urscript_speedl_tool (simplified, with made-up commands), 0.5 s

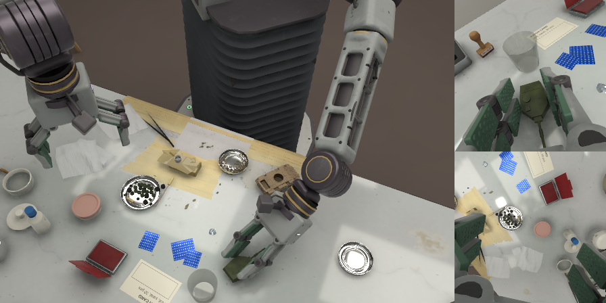R -232 550 413, 0 100 0, -93 0 -36, 112. L 28 773 305, -66 59 -46, -57 0 82, 38. Camera 815, 0 81 59, 100 0 0

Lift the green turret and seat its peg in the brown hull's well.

right: speedl(in_tool([0.000, -0.027, 0.014, 0.01, 0.07, -0.02]), a=5)
right: rq_move(0)
left: speedl(in_tool([0.021, -0.003, -0.020, 0.00, 0.00, 0.00]), a=5)
left: rq_move(178)
